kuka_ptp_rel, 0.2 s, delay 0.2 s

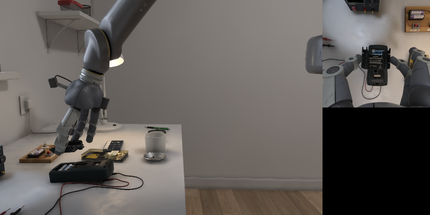R joints -55 64 -23 77 40 30 46, 628 497 109, 26 26 -93, 70 -72 0, 74, tips 0 -50 176, 30 95 176, 0 47 178, -30 95 176. Torso joints 833. Camera -101 808 313, 74 -66 -15, -66 -75 0

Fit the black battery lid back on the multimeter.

PTP_REL {A1 0.49, A2 2.12, A3 0.42, A4 -1.89, A5 0.29, A6 -0.50, A7 0.26}
GRIP(59.4)
